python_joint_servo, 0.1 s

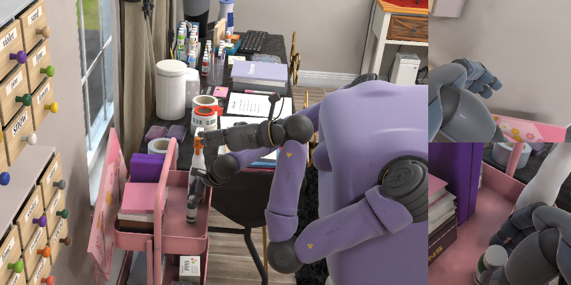R joints 56 21 -66 88 16 -102 142, 575 -169 782, 35 19 -92, 16 -98 -14, 26, tips 17 19 105, 26 60 106, 7 60 106. L joints 56 4 -31 135 5 -109 106, 500 59 1157, 54 -75 -39, -79 -61 8, 83, tips 17 11 104, 26 -92 107, 7 -92 107. Torso joints 295. Camera 480 1273 1817, 2 -87 -50, -100 -6 5
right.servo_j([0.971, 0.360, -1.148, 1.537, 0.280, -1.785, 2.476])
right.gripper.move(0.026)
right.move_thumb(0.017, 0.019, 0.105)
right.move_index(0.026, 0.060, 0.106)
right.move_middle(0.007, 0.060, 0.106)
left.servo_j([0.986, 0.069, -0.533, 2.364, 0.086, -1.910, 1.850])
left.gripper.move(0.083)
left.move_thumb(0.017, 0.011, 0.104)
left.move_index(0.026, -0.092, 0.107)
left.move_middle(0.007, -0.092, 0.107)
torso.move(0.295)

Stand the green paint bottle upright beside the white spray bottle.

right.servo_j([0.963, 0.357, -1.151, 1.522, 0.272, -1.770, 2.479])
right.gripper.move(0.011)
right.move_thumb(0.018, 0.028, 0.104)
right.move_index(0.026, 0.052, 0.104)
right.move_middle(0.007, 0.056, 0.105)
